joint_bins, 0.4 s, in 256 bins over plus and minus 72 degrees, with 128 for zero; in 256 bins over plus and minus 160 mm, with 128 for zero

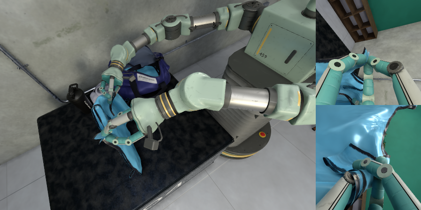R joints 89 33 -97 39 -16 47 113, 806 -226 355, 68 72 -17, 50 -27 82, 29, tips 0 16 136, 0 -21 136, 30 4 127. L joints 111 8 -110 57 -135 38 69, 823 -8 486, 92 -27 -29, 33 12 93, 0, tips 0 5 147, 11 -6 147, -6 -3 147. Torso joints 213. Camera 766 204 834, -22 -50 -83, -85 52 -9

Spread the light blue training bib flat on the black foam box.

127 128 129 122 128 134 124 83 128 128 128 128 128 128 128 128 128 127 126 128 125 129 128 127 37 128 128 128 128 128 128 128 128 128 128
